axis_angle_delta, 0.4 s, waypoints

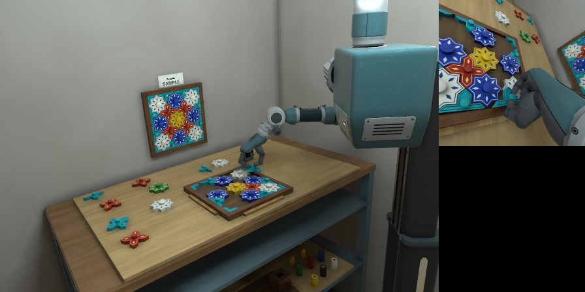R 351 -383 61, -1 0 -100, 98 17 -1, 4, tips 17 34 106, 18 60 108, 6 45 63, -10 42 56, -22 42 51. Base. Camera 292 830 580, 14 -93 -33, -99 -12 -8

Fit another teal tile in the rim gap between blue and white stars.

position: 0.0 0.2 -0.2; rotation: 0.18 -0.16 0.97 1.3; gripper: 0.0; thumb: 0.1 0.6 -0.3; index: 0.1 -0.6 -0.3; middle: 0.0 0.0 0.0; ring: 0.0 0.0 0.0; little: 0.1 -0.1 0.1
base: 0.0 0.0 0.0
